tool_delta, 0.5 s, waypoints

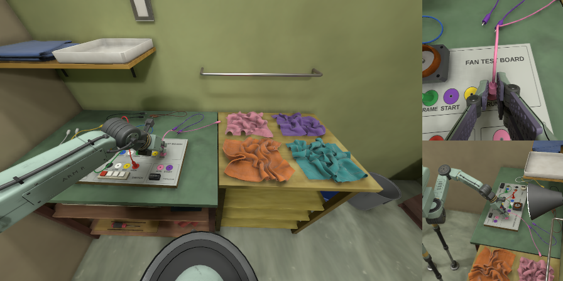R -218 443 427, 8 81 58, 99 0 -13, 12. Base. Camera 513, 0 69 73, 100 0 0

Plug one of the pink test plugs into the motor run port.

R498499500499505499490 B500500500
